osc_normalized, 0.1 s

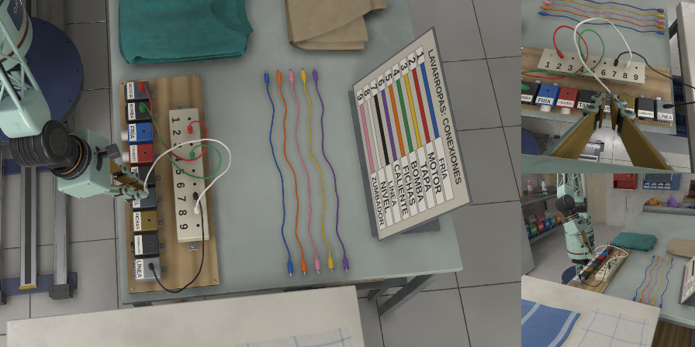R 478 -684 111, 43 -1 -90, -1 -100 1, 11. Base. Camera 644 -1233 1686, 7 33 -94, 99 -11 4

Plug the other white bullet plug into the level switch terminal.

[0.000, 0.000, -0.042, 0.000, 0.000, 0.000, 1.00, 0.000, 0.000, 0.000]
